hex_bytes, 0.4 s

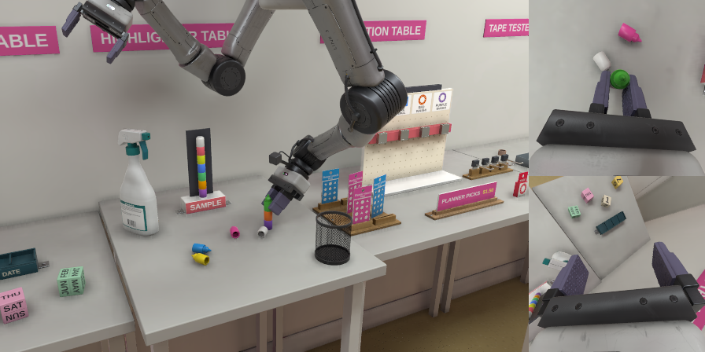R -384 65 1042, -46 73 -51, -83 -56 -5, 94. L 18 475 1083, -59 71 -38, -54 0 84, 21. Base. Camera 536, 0 34 94, 100 0 0

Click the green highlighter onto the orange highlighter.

8008008008008008000009C078C7DB800800800FF9800800800
